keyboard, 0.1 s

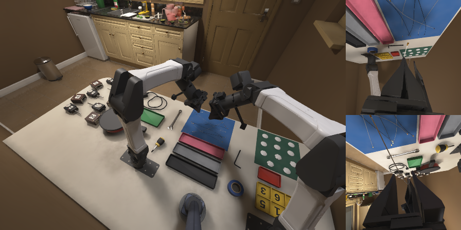R 192 485 423, -62 71 32, -46 0 -89, 34. L 125 481 451, 60 74 -32, 66 -22 72, 0. Camera 641, 0 75 66, 100 0 0

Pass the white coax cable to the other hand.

-
